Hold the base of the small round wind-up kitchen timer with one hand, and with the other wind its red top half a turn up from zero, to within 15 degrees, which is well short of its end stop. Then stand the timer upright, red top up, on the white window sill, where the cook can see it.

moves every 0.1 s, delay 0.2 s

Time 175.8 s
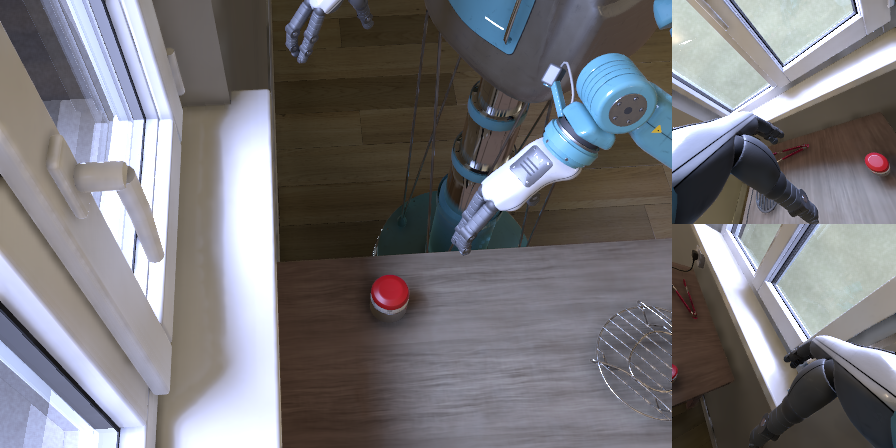C559 R499702452500600500416500446096t515488623i521606624m504606625e479657526 L552705375500600500584500553096t515512623i521394624m504394625e634695386

hold
R500504500498500499500t500505501i500495501m500495500 L499503502t500496501i500505501m500505500
R501509499495500497500 L497508504500499500500
R502519499490499493500t500504501i500494501m500495500 L492518509500497500500t500496501i500506501m500505500
R504532498484499488500t500504500i500496500m500495500 L487528515500495500500t500495500i500504500m500505500
R505540498480499485500t500505501i500498500m500499500 L484534519500494500500t500494501i500503500m500501500
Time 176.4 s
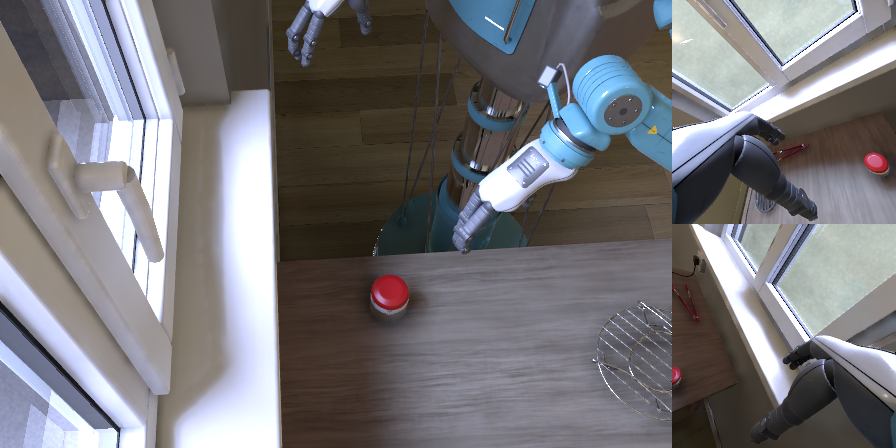C559 R500704451503600495416500446093t515493624i521601625m504602625e478659527 L551707377500600500584500555095t515508624i521399625m504398625e634696387

R505543498478498484500t500513502i500493501m500497500 L483536520500494500500t500485502i500508501m500504500
R506544497478498484500t500503500i500498500m500498500 L483537520500494500500t500497500i500502500m500502500
R507544497478499484500t500507501i500495501m500496500 L483538520500494500500t500493501i500505501m500504500
R506540498480499486500t500494499i500503499m500499500 L484534517500494500500t500507499i500496499m499500500
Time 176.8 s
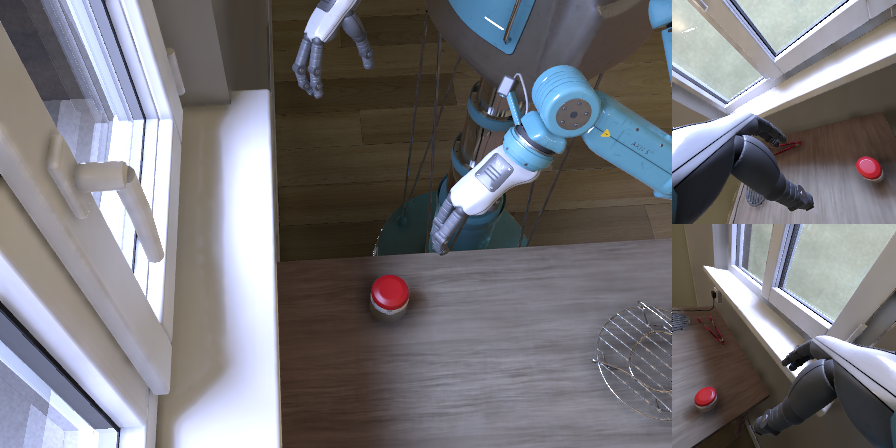C559 R503721449525591466417502444080t515501626i521594626m504598625e475677541 L544722384500600500579500562078t515498626i521407626m504402625e630704389

R504533498483499489500 L487527514500495501500m500499500
R504527497486499490500i500504499m500501500 L489522512500496501500
R505526497487499491500e527548522 L489522511500497500500
R504527497486499491500e542561524 L488523511500497500500
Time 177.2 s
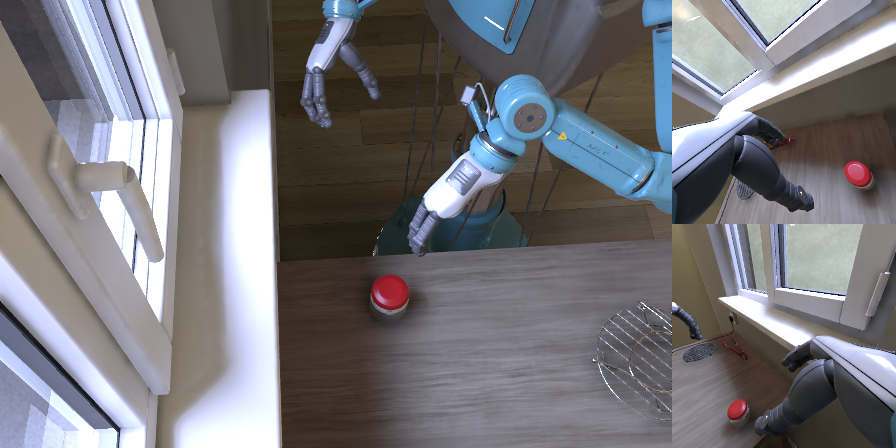C559 R506737447542572444419502442083t515498625i521596625m504596625e479697555 L538736392500600500573500568084t515502625i521404625m504403625e624714395

R503530499486500490500e545554521 L487523512499496500500
R504530498486500490500e539539513 L487524513500496500500
R504531497485499490500e534530506 L487525512500496500500
R505530496485499489500e528523501 L487525512500496500500
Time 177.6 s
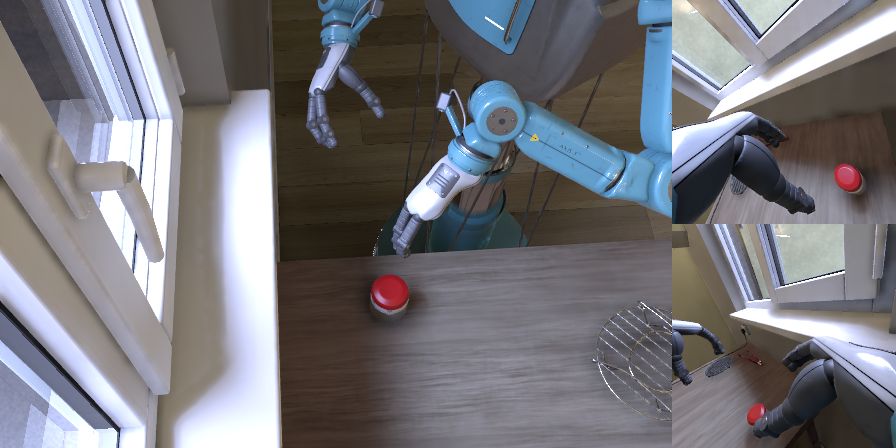C559 R508748445552553433420502440085t515496625i521597625m504597625e494718564 L532746397500600500569500572086t515504625i521403625m504403625e619720400

R504523498489500492500 L490518509500497500500
R502514499493500495500 L494511506500498500500
R501506499 L497505503
hold
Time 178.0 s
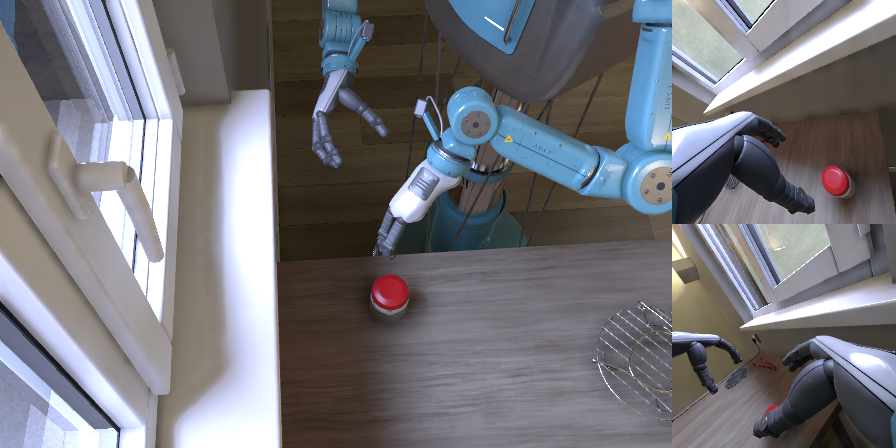C559 R510758444558533425421501439085t515496625i521597625m504597625e505727565 L528755401500600500566500575086t515504625i521403625m504403625e614726406

hold
hold
R500502500 L500502500e501504503
R500507500e503509501 L500507500e500514509
R500515500e503518501 L500515500e499524512
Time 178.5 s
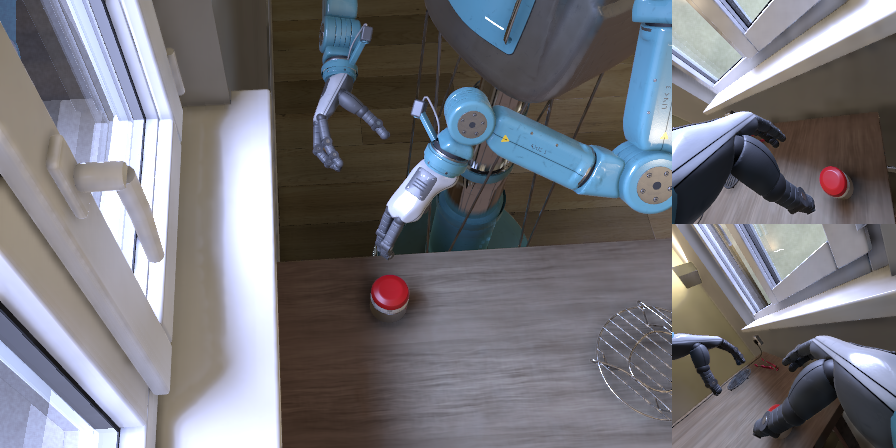C559 R510759444559531425421501439085t515496625i521597625m504597625e505728564 L527756402500600500565500576086t515504625i521403625m504403625e613726407

R500522500e502522500 L500522500e500530513
R499527500e501523499 L500526499e501531514
R500525500e501522499 L500526500e501529513
R500521500e500521500 L500522500e500526509
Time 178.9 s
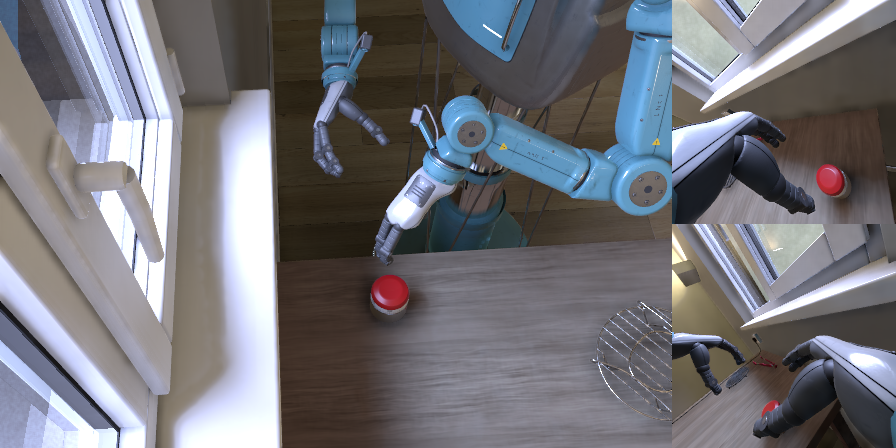C559 R510765444559531425421501439085t515496625i521597625m504597625e506734564 L527762402500600500565500576086t515504625i521403625m504403625e613735411

R500518500e500521501 L500519500e499525507
R500519500e500522501 L500519500e498525507
R500520500e501522501 L500520500e498526509
R500520500e501522501 L500520500e498526510
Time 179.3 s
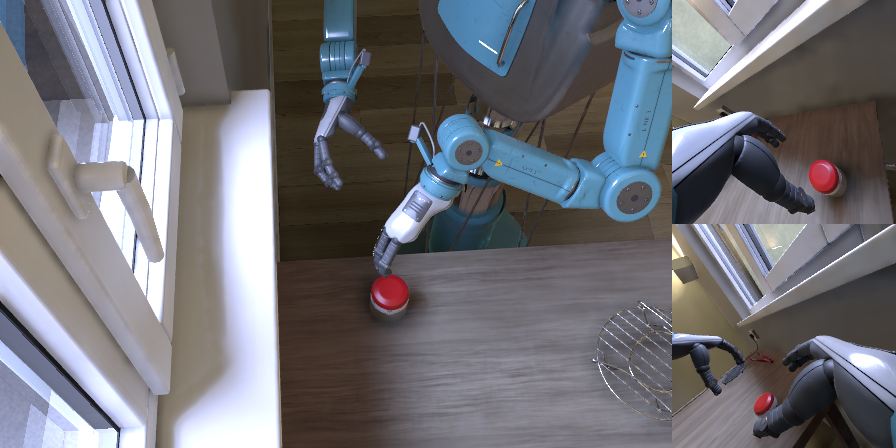C559 R510775444559531425421501439085t515496625i521597625m504597625e506743564 L527772402500600500565500576086t515504625i521403625m504403625e613747416

R500517500e501522501 L500517500e497526510
R500512500e502520502 L500511500e495524510
Re501511502 Le496514510
R500500500
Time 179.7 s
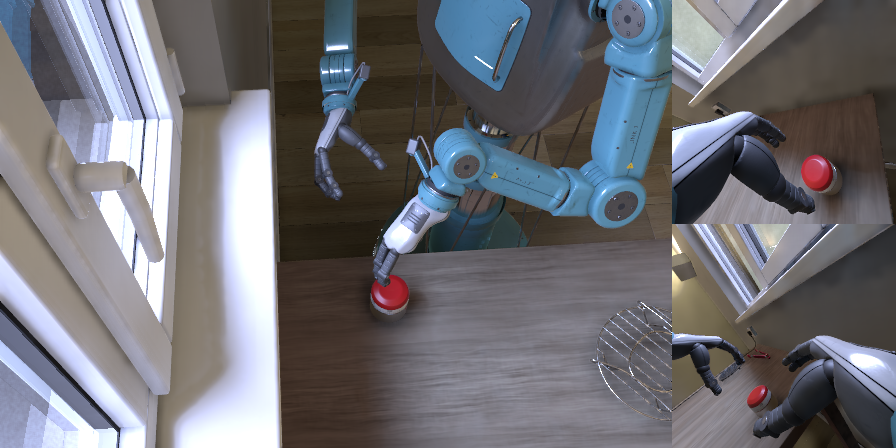C559 R510784444559531425421501439085t515496625i521597625m504597625e507753564 L527780402500600500565500576086t515504625i521403625m504403625e612758420

hold
hold
hold
L498505497t500498500i500504500m500504500
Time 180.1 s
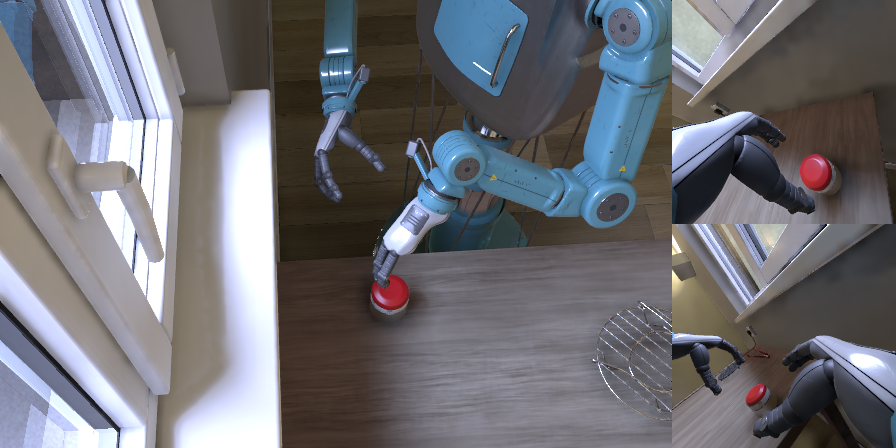C559 R510785444559531425421501439085t515496625i521597625m504597625e507756565 L527781402500600500565500576086t515504625i521403625m504403625e610762422

L496510494t500496500
L494518492
L493526491500501501500t500495501i500504501m500502500
L495531493500502501500t500500499i500500501m500501500
